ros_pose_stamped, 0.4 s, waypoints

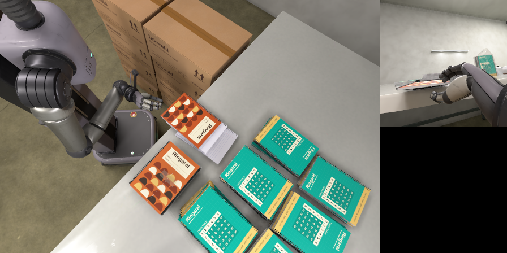R 334 -87 871, 96 -19 -20, -2 -78 63, 36, tips 13 14 105, 20 63 106, 5 62 105, -8 34 56. Camera 416 -447 1575, 5 33 -94, 100 -7 3
pose: {position: {x: 0.3343, y: -0.0867, z: 0.8709}, orientation: {x: 0.751, y: 0.194, z: 0.570, w: 0.272}}
gripper: {position: 0.0360}
thumb: {thumb_x: 0.0129, thumb_y: 0.0140, thumb_z: 0.1048}
index: {index_x: 0.0199, index_y: 0.0631, index_z: 0.1056}
middle: {middle_x: 0.0051, middle_y: 0.0621, middle_z: 0.1051}
ring: {ring_x: -0.0084, ring_y: 0.0335, ring_z: 0.0555}

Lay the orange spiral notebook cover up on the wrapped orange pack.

pose: {position: {x: 0.3294, y: -0.0984, z: 0.8709}, orientation: {x: 0.705, y: 0.312, z: 0.518, w: 0.372}}
gripper: {position: 0.0200}
thumb: {thumb_x: 0.0129, thumb_y: 0.0234, thumb_z: 0.1043}
index: {index_x: 0.0199, index_y: 0.0553, index_z: 0.1056}
middle: {middle_x: 0.0051, middle_y: 0.0560, middle_z: 0.1051}
ring: {ring_x: -0.0084, ring_y: 0.0332, ring_z: 0.0553}
